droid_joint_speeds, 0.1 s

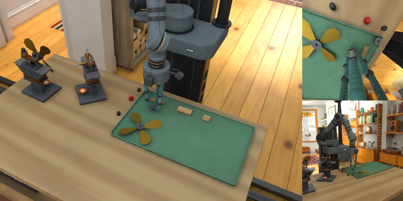R joints 68 -106 39 116 -7 30 59, 383 58 38, -1 0 -100, -49 -87 1, 36. Torso joints 790. Base. Camera 1233 449 899, -67 -32 -67, -45 89 3

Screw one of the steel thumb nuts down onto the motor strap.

[0.00, -0.02, 0.06, 0.00, 0.02, -0.07, 0.04, 0.72, 0.000, 0.000, 0.000, 0.00]
